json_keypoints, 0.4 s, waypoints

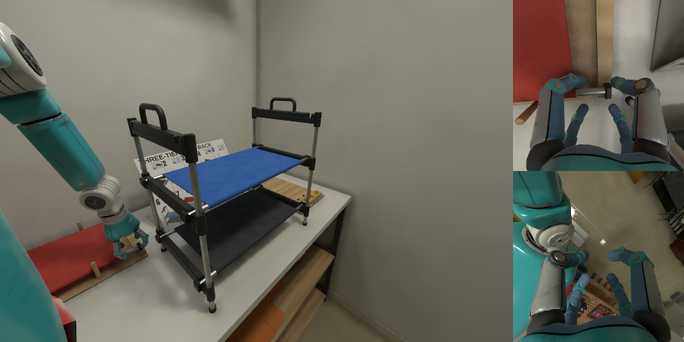R -81 -306 771, -1 -19 -98, -100 0 1, 40, tips 0 -27 123, 27 0 123, 0 27 123, -27 0 123. L 217 662 52, 14 15 -98, 70 68 20, 50, tips 0 32 123, 32 0 123, 0 -32 123, -31 0 123. Base. Head 43 23. Camera 143 63 498, 67 63 -39, 68 -73 0
{"right": {"points": [-80.0, -282.5, 889.1, -51.1, -305.6, 771.0, -111.3, -305.6, 771.6], "thumb": [0.0, -27.0, 123.3], "index": [26.6, 0.0, 122.7], "middle": [0.0, 26.6, 122.7], "ring": [-26.6, 0.0, 122.7]}, "left": {"points": [200.7, 643.5, 169.5, 241.6, 685.6, 59.2, 192.6, 637.7, 44.9], "thumb": [0.0, 31.8, 123.1], "index": [31.9, 0.0, 123.2], "middle": [0.0, -31.6, 123.0], "ring": [-31.5, 0.0, 123.0]}, "base": [0.0, 0.0, 0.000], "head": [0.749, 0.401]}

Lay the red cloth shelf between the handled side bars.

{"right": {"points": [-80.5, -282.9, 888.9, -51.6, -306.0, 770.8, -111.9, -306.0, 771.4], "thumb": [0.0, -27.4, 122.9], "index": [26.5, 0.0, 123.1], "middle": [0.0, 26.5, 123.1], "ring": [-26.5, 0.0, 123.1]}, "left": {"points": [200.2, 643.6, 155.5, 241.9, 685.1, 45.3, 192.3, 638.2, 30.9], "index": [32.0, 0.0, 123.6], "middle": [0.0, -31.9, 123.5], "ring": [-31.4, 0.0, 123.5]}, "base": [-0.5, 0.0, 0.000], "head": [0.746, 0.401]}
